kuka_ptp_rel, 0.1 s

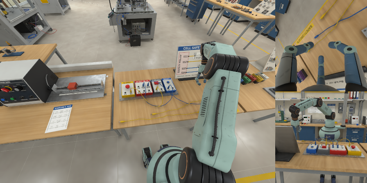R joints 31 52 52 -19 91 -45, 435 -379 177, -49 -15 -86, 82 25 -52, 47, tips 0 -32 146, 27 16 146, -27 16 146. Torso joints 275. Base. Camera 45 200 715, 58 -8 -81, -14 -99 0

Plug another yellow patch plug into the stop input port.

PTP_REL {A1 0.47, A2 -1.15, A3 3.09, A4 -3.68, A5 -3.91, A6 -4.33}
GRIP(49.4)
SET_middle({middle_x -0.7, middle_y 0.9, middle_z 0.0})
